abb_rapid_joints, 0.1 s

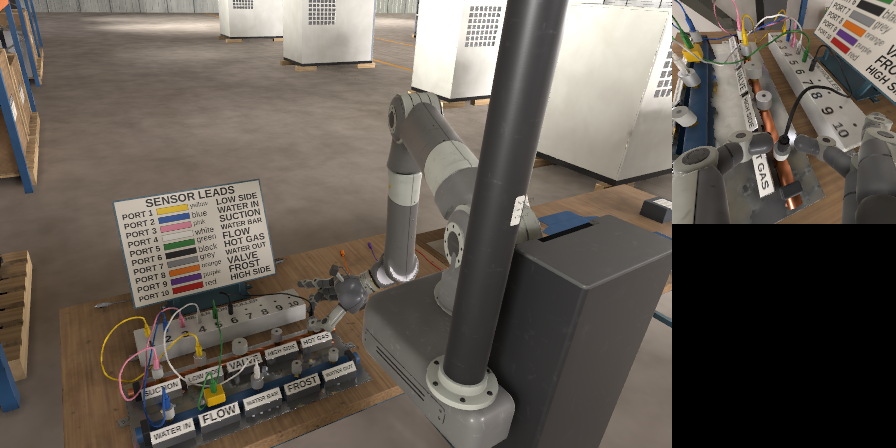R joints 19 70 -2 110 78 67 -112, 552 51 91, 37 73 -57, 91 -42 6, 24, tips 0 -25 157, 30 110 169, 0 23 160, -30 110 169. Torso joints 983. Base. Camera -364 541 898, 76 -47 -45, -51 -86 3
MoveAbsJ [19.3,70.4,-2.0,109.6,78.4,67.1,-112.1], vmax, fine, tool0;
g_MoveTo 24.3;
Set_thumb [0.0,-25.0,157.3];
Set_index [30.3,110.5,168.6];
Set_middle [0.0,22.6,159.9];
Set_ring [-30.3,109.7,169.0];
Set_torso [983.1];
Set_base [0.0,0.0,0.0];

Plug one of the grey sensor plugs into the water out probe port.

g_MoveTo 26.0;
Set_thumb [0.0,-26.6,157.5];
Set_index [30.3,117.5,163.3];
Set_middle [0.0,23.7,159.9];
Set_ring [-30.3,120.0,161.3];
Set_base [-0.1,0.0,0.0];
